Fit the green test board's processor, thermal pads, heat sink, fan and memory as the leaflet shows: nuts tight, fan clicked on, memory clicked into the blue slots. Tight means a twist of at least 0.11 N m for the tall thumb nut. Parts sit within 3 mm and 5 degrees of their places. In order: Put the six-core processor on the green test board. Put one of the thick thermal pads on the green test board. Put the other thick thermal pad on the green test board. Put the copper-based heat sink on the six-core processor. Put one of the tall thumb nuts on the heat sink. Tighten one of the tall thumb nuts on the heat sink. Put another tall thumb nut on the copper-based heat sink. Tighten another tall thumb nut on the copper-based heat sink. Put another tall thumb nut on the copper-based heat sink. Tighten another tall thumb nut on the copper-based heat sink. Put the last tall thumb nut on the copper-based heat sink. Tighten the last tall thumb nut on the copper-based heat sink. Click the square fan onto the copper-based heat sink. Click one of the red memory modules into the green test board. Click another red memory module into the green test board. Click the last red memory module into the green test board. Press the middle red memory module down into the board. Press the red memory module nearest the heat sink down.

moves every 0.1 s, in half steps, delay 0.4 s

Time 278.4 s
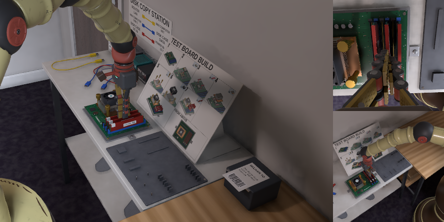C533 R474692535500600500552500415000e449557456

hold
hold
hold
R496488501
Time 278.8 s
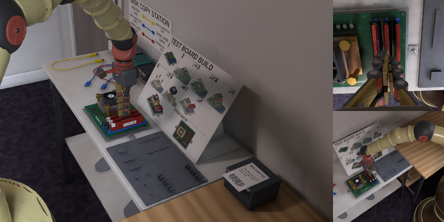C533 R474690535500600500552500415000e449555455

R493484506
R488488517
R485500522
R486508520
R490508511502500501500
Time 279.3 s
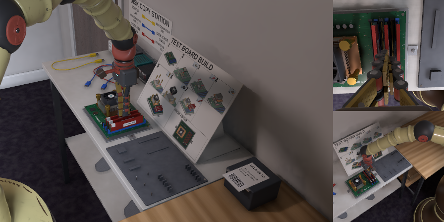C533 R474689535500600500552500415000e449555455

R495502503
hold
hold
R500498498
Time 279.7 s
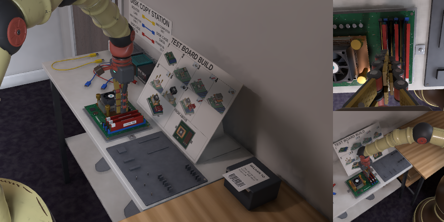C533 R471689540500600500552500415000e448558457

R500502498
R499506496
R499508496
R499506496
